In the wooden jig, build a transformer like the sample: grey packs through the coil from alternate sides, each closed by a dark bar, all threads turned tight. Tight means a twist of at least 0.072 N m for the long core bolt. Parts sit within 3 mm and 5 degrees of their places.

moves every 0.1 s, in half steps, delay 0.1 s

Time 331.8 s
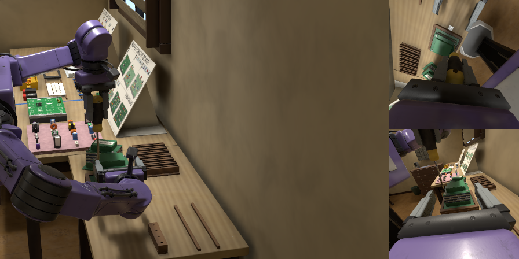C521 R450669633472500596596500528094e429633513 L436643647500600501423501436031e414613723

L500498500498362500500e475438512
L500498500500358500500
L498498500500358500500e470430503
L498498500500358500500
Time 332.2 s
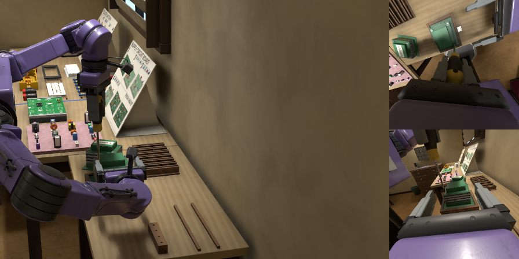C521 R450669633472500596596500528094e429633513 L436643646500600500497500400031e410601725

L498498500500358498500e466434497
L500498500500358500500
L500500500500360500500e463434487
L500500498500360500500
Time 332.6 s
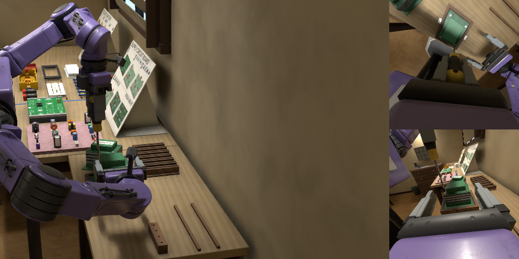C521 R450669633472500596596500528094e429633513 L435643646500600500574500433031e403589724

L500498498500358500500e460436478
L500498498500358500500
L500498500500358500500e456440470
L502498500500360498500
